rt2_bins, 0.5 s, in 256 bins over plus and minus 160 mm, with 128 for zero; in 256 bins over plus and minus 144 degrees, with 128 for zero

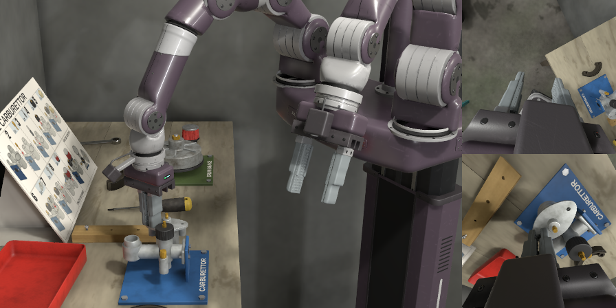R 496 -111 925, -1 0 -100, -37 93 1, 8. L 442 324 1153, 39 14 -91, 33 -94 0, 49. Base. Camera 1028 1010 1583, -50 -77 -39, -84 54 0

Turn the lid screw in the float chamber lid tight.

0 128 128 128 128 128 128 193 128 128 128 128 128 128 122 128 128 128
